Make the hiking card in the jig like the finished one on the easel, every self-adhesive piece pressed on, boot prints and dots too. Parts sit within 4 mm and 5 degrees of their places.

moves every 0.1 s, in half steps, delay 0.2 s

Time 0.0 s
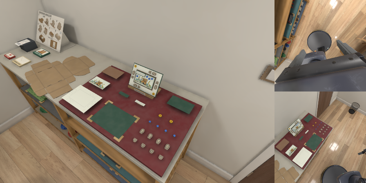C544 R407615263500600500522500402110e330525279

hold
B501503503
B503509510
R500500502 B506519521
B509529531
B512537540
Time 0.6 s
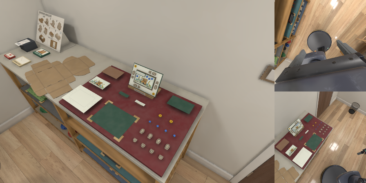C544 R407615267500600500524500403110e330525281

B514544549
B516551556
B517556561
B518561566
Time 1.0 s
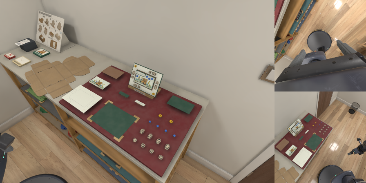C544 R409615298500600500536500407110e331525299

B518564570
B518565571
B518565571
B518562567
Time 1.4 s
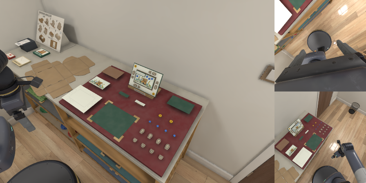C544 R403615344500600500555500416110e326525328

B517558563
B516555561
B515549554
B513542546
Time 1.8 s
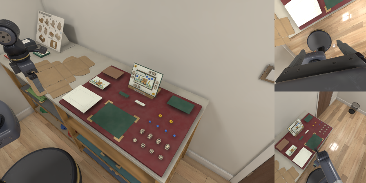C544 R387615388500600500571500429110e316525357

B511534537
B508525528
B505516518
hold
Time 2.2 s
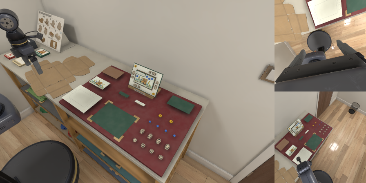C544 R373615414500600500579500439110e305525376

hold
hold
hold
hold
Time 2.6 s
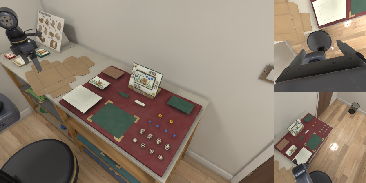C544 R370615418500600500581500441110e302525379

R506518496510512501460
R513538491522526504460
R521560485534542506460
R527576484544554507460
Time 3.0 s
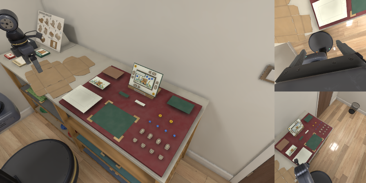C544 R371618417499600505577504436102e302525380

R531582480548560507460
R531580480546560505460
R533580480548560507460
R534580478548560507460
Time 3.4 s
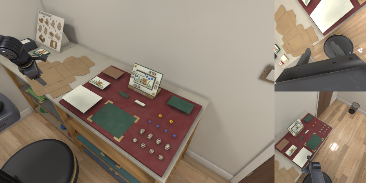C544 R377634414502593537545532417066e310525382

R536580476548560507460
R536576476546558507466
R538578477548560507500
R538576477548560505500
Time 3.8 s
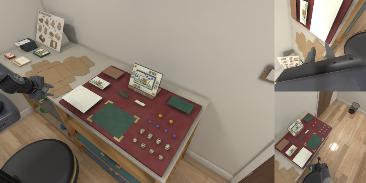C544 R385652409521574564504564423030e334530378

R538574479548552501500
R533564488546540495500
R528556504547524483500
R523546516542510473500
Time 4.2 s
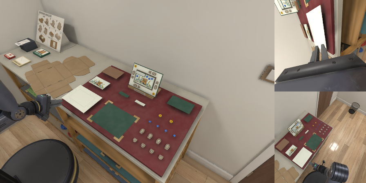C544 R393669404547550573476587456009e366551362

R515536517534504476500
R507522515525500484500
R501510508513500491500
R500504504504500496500
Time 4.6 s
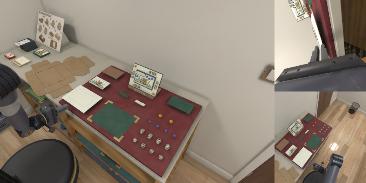C544 R397678407558519579489598485009e386584352

R498500502
hold
hold
hold
